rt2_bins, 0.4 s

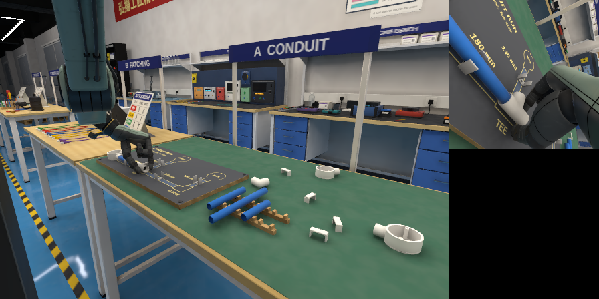R 183 555 35, 18 -44 -88, 95 32 4, 15, tips 20 33 148, 21 80 150, 9 54 76, -13 52 68. Camera 90 -350 337, 40 87 -27, 91 -42 -1

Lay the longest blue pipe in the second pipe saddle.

0 133 125 163 128 128 133 206 128 126 128 128 130 128 127 127 137 128 126 134
